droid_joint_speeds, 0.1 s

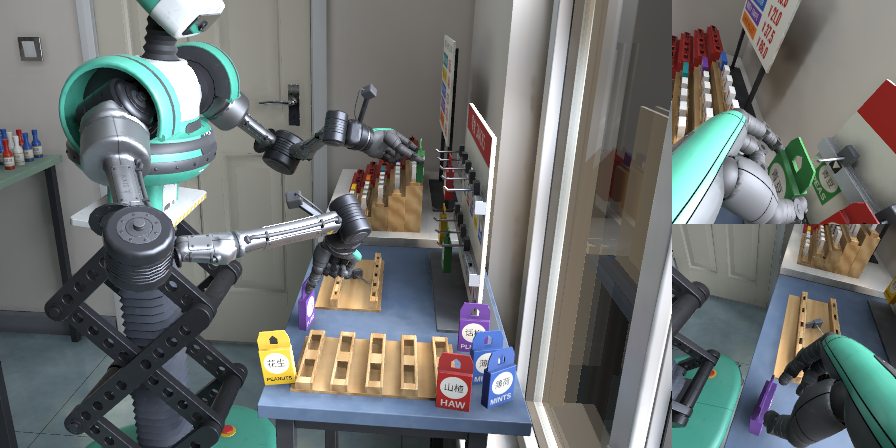R joints 40 54 -44 103 102 -80 -39, 367 -152 88, -41 7 -91, 16 99 0, 18, tips 15 23 125, 15 70 125, 7 44 74, -10 40 66, -21 39 60. L joints 44 34 -48 120 -19 -107 144, 561 199 256, 89 -5 -46, -5 -100 1, 31, tips 14 -14 124, 15 -75 125, 6 -45 62, -10 -43 56, -22 -42 50. Torso joints 255. Base. Camera 528 -1213 583, -11 94 -33, 99 11 0

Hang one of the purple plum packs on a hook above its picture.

[0.00, 0.01, 0.00, 0.02, 0.00, 0.01, 0.01, 0.81, 0.000, 0.000, 0.000, 0.000, 0.000, 0.000, 0.000, 0.000, 0.000, 0.000, 0.000, 0.000, 0.000, 0.000, 0.000, 0.03, -0.04, 0.03, -0.17, 0.01, 0.13, 0.01, 0.84, 0.000, 0.000, 0.000, 0.000, 0.000, 0.000, 0.000, 0.000, 0.000, 0.000, 0.000, 0.000, 0.000, 0.000, 0.000, 0.000, 0.000, 0.000, 0.00]
